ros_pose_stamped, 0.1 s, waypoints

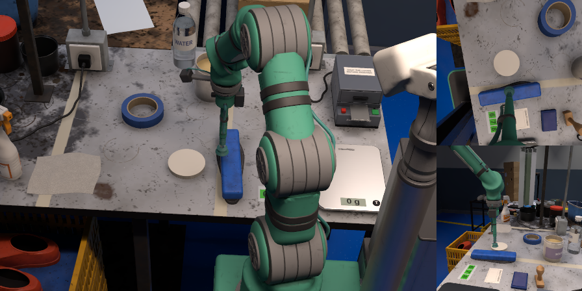R 183 -456 857, 0 -1 -100, 6 -100 1, 40. Camera 186 786 2133, 0 -70 -71, -100 -4 3
pose: {position: {x: 0.1830, y: -0.4564, z: 0.8570}, orientation: {x: 1.000, y: 0.028, z: 0.001, w: 0.004}}
gripper: {position: 0.0400}

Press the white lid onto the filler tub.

pose: {position: {x: 0.2356, y: -0.4582, z: 0.8586}, orientation: {x: 1.000, y: 0.028, z: 0.001, w: -0.002}}
